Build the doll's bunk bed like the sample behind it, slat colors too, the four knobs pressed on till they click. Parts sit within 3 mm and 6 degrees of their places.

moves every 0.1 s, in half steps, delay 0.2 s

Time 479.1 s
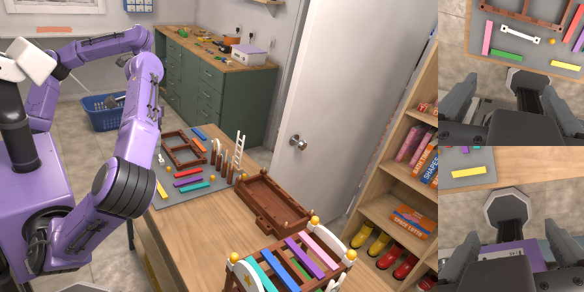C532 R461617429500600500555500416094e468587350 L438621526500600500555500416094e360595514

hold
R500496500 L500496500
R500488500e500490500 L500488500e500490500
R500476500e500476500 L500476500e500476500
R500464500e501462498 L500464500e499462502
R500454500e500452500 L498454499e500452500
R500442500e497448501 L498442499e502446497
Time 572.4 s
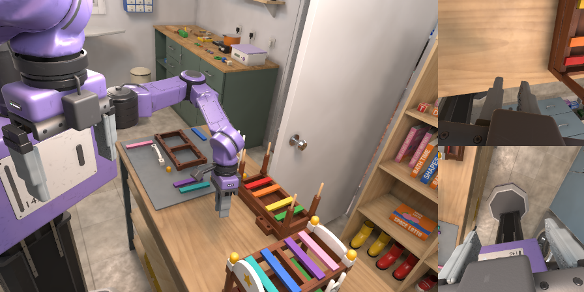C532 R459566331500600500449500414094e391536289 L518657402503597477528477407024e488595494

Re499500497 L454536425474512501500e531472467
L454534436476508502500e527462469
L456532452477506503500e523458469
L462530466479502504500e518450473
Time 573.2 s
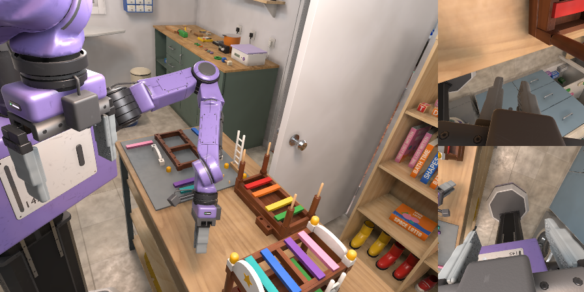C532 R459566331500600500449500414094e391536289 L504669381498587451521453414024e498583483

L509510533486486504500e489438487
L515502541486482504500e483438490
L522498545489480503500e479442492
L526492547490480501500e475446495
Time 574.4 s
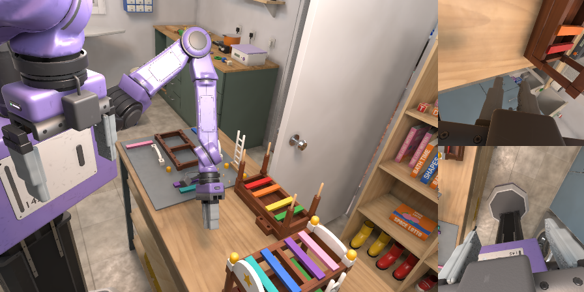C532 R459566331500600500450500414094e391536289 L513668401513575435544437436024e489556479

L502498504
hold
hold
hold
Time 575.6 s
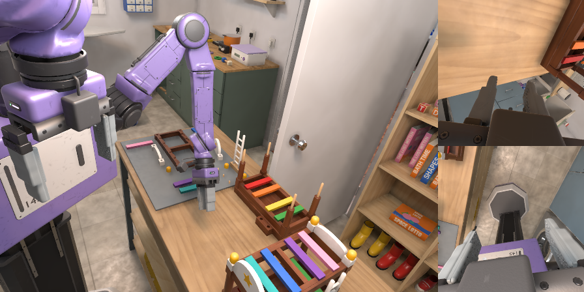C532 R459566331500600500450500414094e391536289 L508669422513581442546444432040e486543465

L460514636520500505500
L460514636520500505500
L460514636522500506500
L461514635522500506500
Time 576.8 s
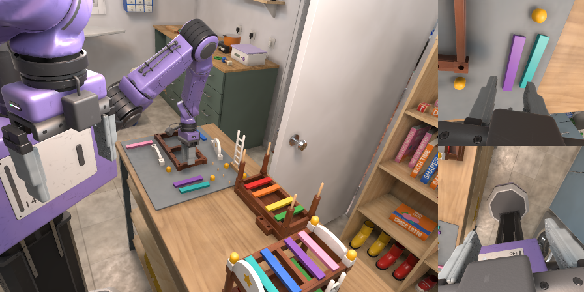C532 R459566331500600500450500414094e391536289 L487675494505597475549475417040e492549465

L460518636522502506500e503550550
L458520635523500504500e500554551
L459524634523500504500
L461526627520500505500
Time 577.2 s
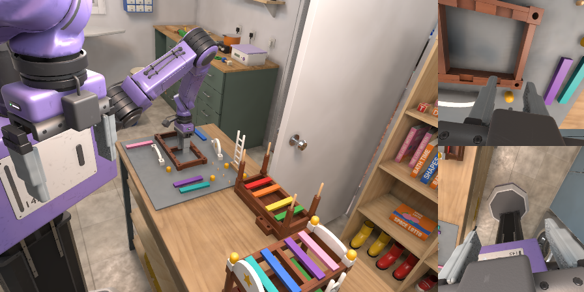C532 R459566331500600500450500414094e391536289 L480678518502599487550487414040e493557474

L469528602516500505500
L478528573512500503500
L487520539509500501500
hold
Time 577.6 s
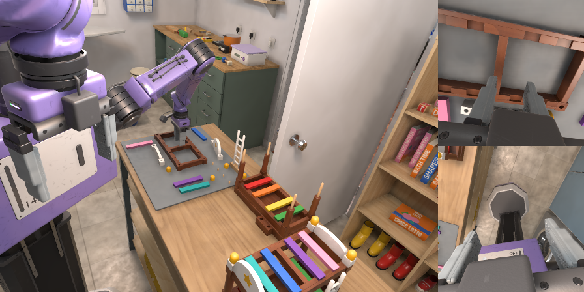C532 R459566331500600500450500414094e391536289 L474682539500600497550498413040e492566483

hold
hold
hold
L502512501
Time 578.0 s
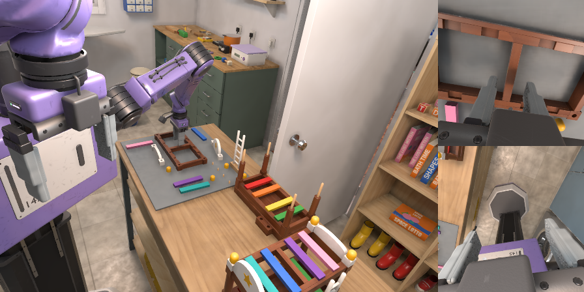C532 R459566331500600500449500414094e391536289 L473684542500600500550500413040e491569486

L502526501
L502542501
L502550501
L502548501
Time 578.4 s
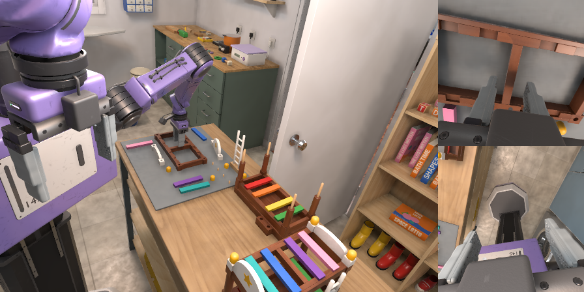C532 R459566331500600500450500414094e391536289 L473687542500600500550500413040e491570487

L500540500
L500524500
hold
hold
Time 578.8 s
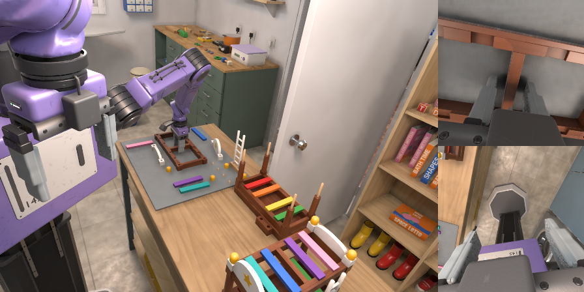C532 R459566331500600500450500414094e391536289 L474695542500600500550500413040e489575490

L500500500500500500467
hold
L500500500
hold
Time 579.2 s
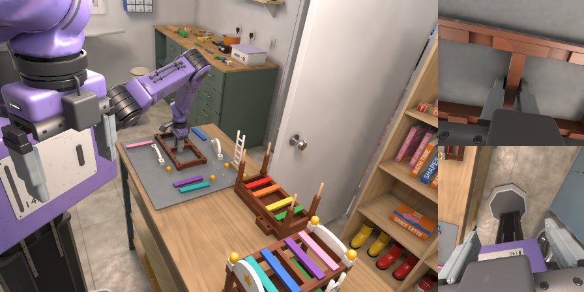C532 R459566331500600500449500414094e391536289 L473696542500600500550500413013e489576491

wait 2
L500488500
L500472500
L503444499
L506420494
L512392486
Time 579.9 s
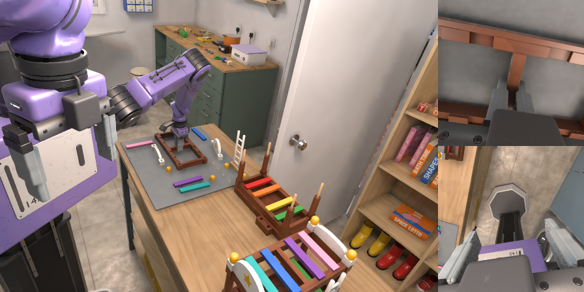C532 R459566331500600500450500414094e391536289 L474694542500600500550500413013e489575490

L522378478
L535374467
L548380456e521430408
L560390445e521438401
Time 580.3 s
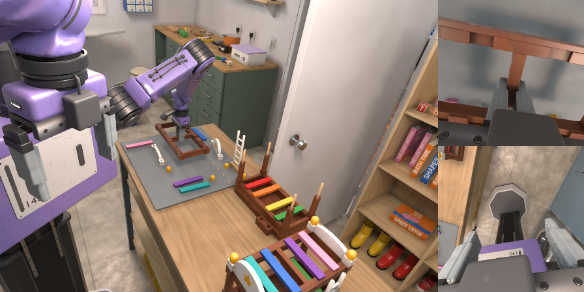C532 R459566331500600500450500414094e391536289 L476677540500600501550501413013e492564482

L569402436e517446394
L580416426e512454396
L587426421e507462396
L592436417e504470398
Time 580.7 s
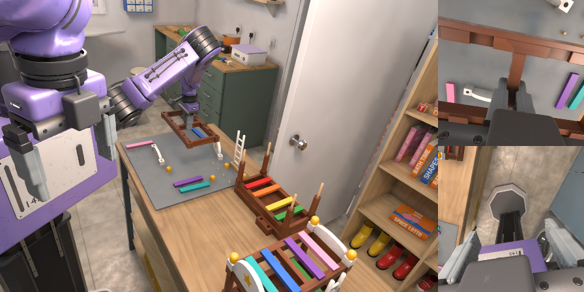C532 R459566331500600500449500414094e391536289 L485657532500600501550501413013e495552464

L596446415e499478402
L598456411e498486408
L601462410e495492414
L601470410498498499500e495496421
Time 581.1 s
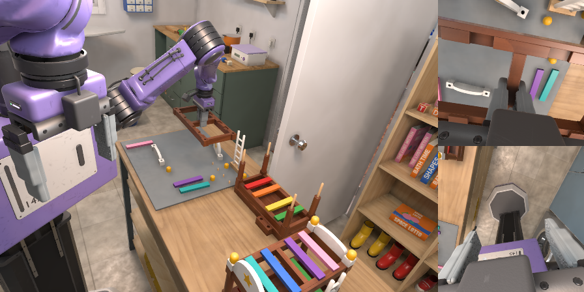C532 R459566331500600500450500414094e391536289 L501646517500600501550501413013e496547446

L603474410e495500430
L603478410e495504437
L604480408e495508441
L604484408e497512450
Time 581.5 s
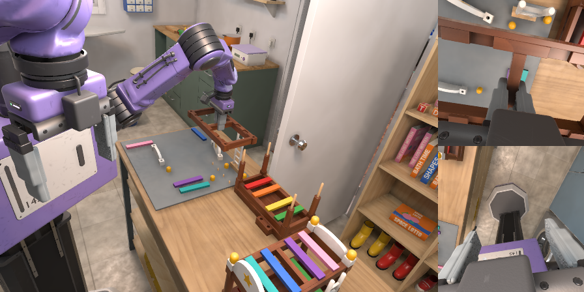C532 R459566331500600500449500414094e391536289 L519640502500600500551500414013e496546431

L603486407e498514455
L603486407e502516464
L603488407e506520469
L604490408
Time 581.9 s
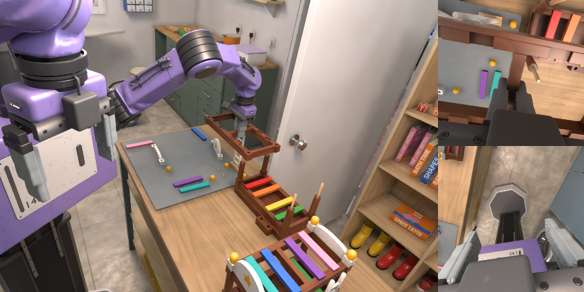C532 R459566331500600500450500414094e391536289 L537637485500600500551500414013e495548421

L604496408
L603504410
L596514415e526542492
L573524434
